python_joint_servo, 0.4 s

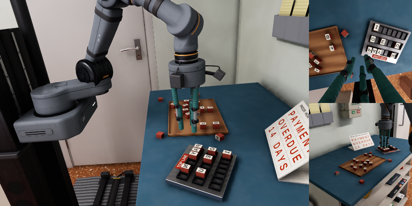R joints -24 54 24 99 -17 66 103, 521 -117 87, 1 1 -100, 48 -88 0, 34. Torso joints 697. Base. Camera 457 -711 424, -6 92 -39, 100 2 -9
arm.servo_j([-0.419, 0.943, 0.426, 1.728, -0.305, 1.156, 1.799])
arm.gripper.move(0.034)
torso.move(0.697)
base.move(0.000, 0.000, 0.000)

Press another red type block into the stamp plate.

arm.servo_j([-0.535, 0.837, 0.339, 1.872, -0.286, 1.098, 1.406])
